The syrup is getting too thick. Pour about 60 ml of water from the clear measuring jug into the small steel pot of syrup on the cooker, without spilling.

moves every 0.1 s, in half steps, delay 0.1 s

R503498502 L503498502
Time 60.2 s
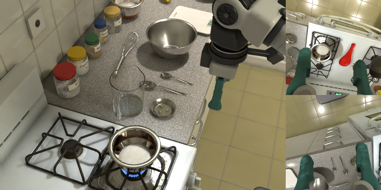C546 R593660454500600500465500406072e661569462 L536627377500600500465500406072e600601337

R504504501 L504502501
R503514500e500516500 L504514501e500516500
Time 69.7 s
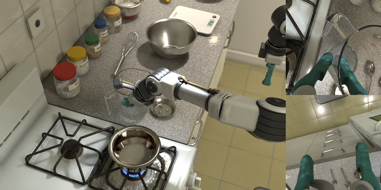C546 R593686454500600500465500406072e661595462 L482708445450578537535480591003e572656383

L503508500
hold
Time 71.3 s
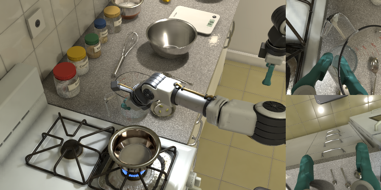C546 R593686454500600500465500406072e661595462 L481710445452578540542480589007e572659383

hold
hold
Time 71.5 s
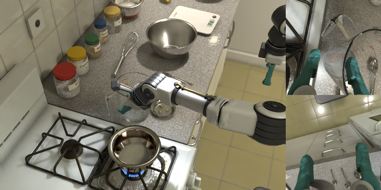C546 R593686454500600500465500406072e661595462 L481710445452578540542480589046e572659383

hold
L503496500
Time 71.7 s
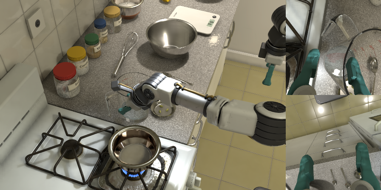C546 R593686454500600500465500406072e661595462 L481710445452578540542480589046e572659383

L503486500
L504472498
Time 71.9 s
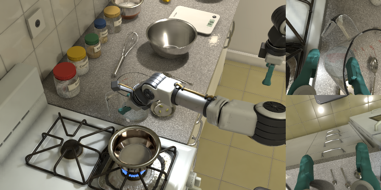C546 R593686454500600500465500406072e661595462 L481710445452578540542480589046e572659383

L506456495500492497500
L512444494498482496500
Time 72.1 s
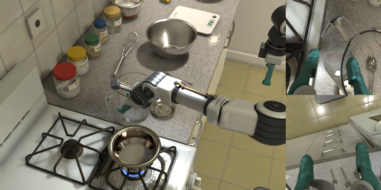C546 R593686454500600500465500406072e661595462 L481707445452578540542480589046e572657383

L519448495498468493500
L528462493497456490500
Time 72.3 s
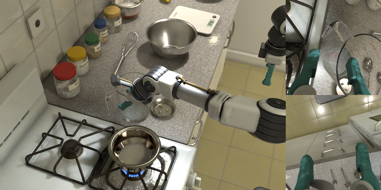C546 R593686454500600500465500406072e661595462 L482702444451579537536479591046e573653382

L531474496497448488500
L531480499497446488500
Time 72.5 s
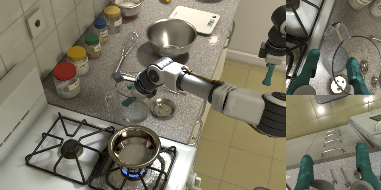C546 R593686454500600500465500406072e661595462 L484698444449581529522479595046e574648382

L529484502498448486500
L530488503500448487500
